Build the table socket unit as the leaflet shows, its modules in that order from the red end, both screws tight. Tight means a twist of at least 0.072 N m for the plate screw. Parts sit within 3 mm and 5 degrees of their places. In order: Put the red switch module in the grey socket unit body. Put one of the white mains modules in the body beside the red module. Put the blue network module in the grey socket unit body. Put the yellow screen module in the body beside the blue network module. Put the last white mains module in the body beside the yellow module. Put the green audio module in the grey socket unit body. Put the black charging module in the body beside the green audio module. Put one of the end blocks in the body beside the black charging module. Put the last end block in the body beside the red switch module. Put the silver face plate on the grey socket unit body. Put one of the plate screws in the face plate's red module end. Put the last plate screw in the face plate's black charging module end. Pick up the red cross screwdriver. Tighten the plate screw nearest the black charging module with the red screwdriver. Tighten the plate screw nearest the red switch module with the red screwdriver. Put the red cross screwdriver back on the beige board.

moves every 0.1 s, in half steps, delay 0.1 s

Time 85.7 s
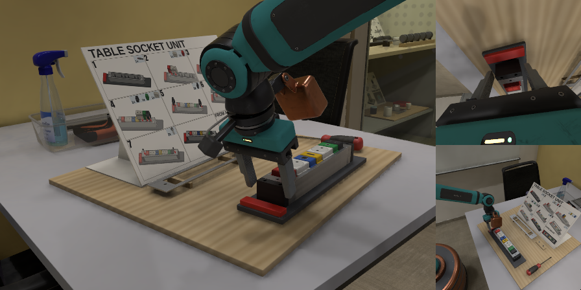C518 R520572412523593527423500564065

R469438541491500508504
R450456569486500511500
R437478586484500512500
R429490594483500516500
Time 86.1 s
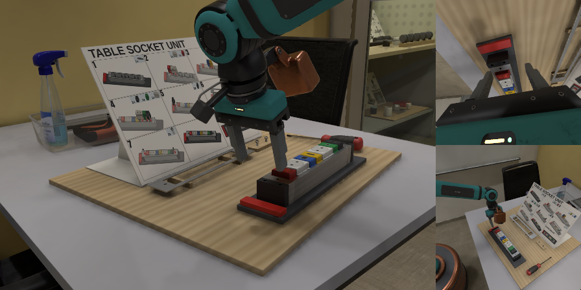C518 R516561418519595523423500564069

R426494595483500516500
R428494596483500516500
R428494596483500516503
R429494594483500516500
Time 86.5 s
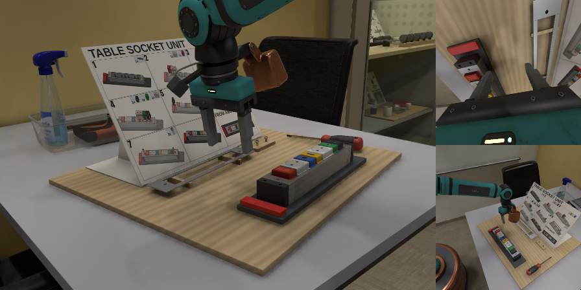C518 R504560433512598514423500564069

R435494587483500516494
R449502566486500513500
R466510544
R486508521496500505500
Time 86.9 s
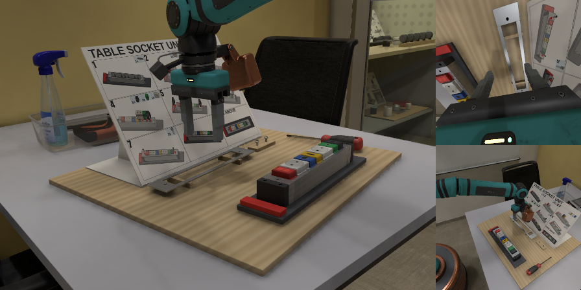C518 R490560451502600501423501564066

R496502507
R502498501
hold
hold
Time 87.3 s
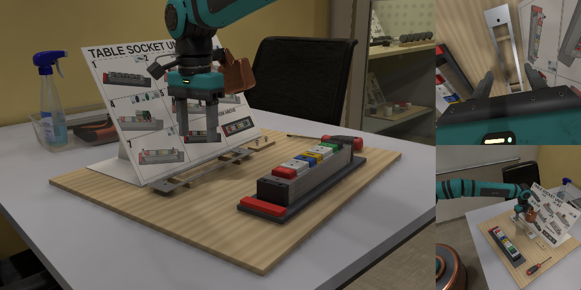C518 R488561453500600500423500564066

R501520498
R501542498
R501566498
R501572498500498500500
